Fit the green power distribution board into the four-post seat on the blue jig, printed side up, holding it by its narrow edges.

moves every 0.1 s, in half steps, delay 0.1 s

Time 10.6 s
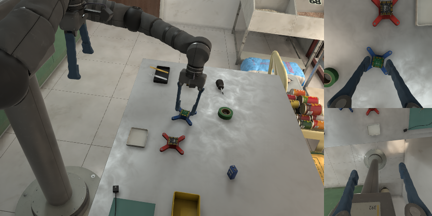C542 R446606410500600500495500400124e438562330 L535675443492598480406499534048e477610510

L500418500
L502408502
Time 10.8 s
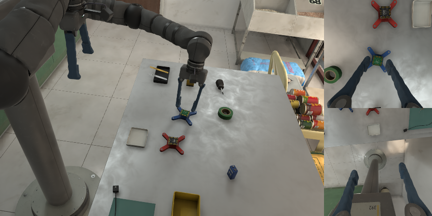C542 R446606410500600500495500400124e438562330 L535669443493598480406500534048e478608511

L500404502
L500404502
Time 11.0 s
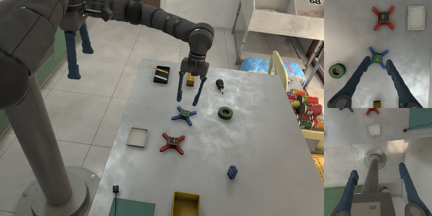C542 R446606410500600500495500400124e438562330 L535661443493598480406500533048e478603512

L500418502
L502436502e501468496
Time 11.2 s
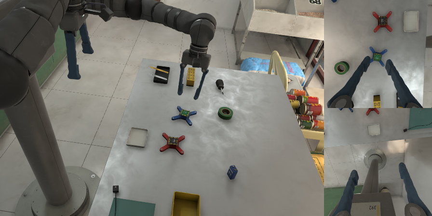C542 R446606410500600500495500400124e438562330 L535653443493598480406500533048e479598512

L500462502
hold
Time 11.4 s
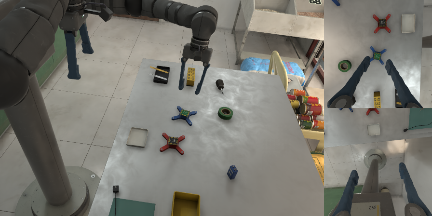C542 R446606410500600500495500400124e438562330 L535648443493598480406500533048e479595512

hold
hold
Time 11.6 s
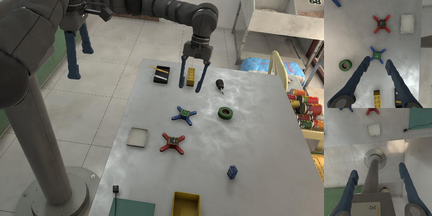C542 R446606410500600500495500400124e438562330 L535647443492598480406499533048e479594512

hold
hold
